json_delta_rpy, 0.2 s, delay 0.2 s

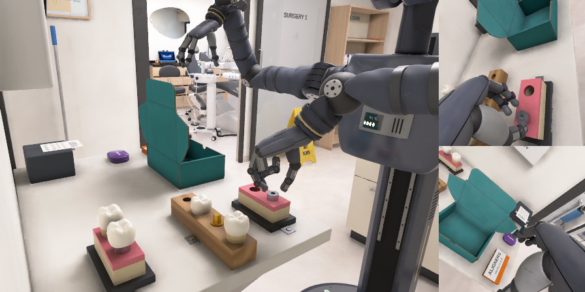R 337 -492 303, 0 0 -100, 100 0 0, 96, tips 15 -12 123, 21 106 124, 4 106 125, -13 107 122, -28 104 102. L 465 -44 84, 0 -1 -100, -53 85 -1, 25, tips 22 -26 124, 24 -70 125, 5 -63 124, -10 -42 57, -22 -42 51. Camera 911 347 346, -59 -75 -30, -79 61 2

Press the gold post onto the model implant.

{"right": {"position": {"x": 0.1, "y": 0.0, "z": 0.0}}, "left": {"position": {"x": 15.0, "y": -0.8, "z": 4.9}, "rotation": {"roll": -0.1, "pitch": -0.1, "yaw": 7.0}, "grip": 0.32, "little": {"little_x": -1.1, "little_y": -0.7, "little_z": -0.7}}}
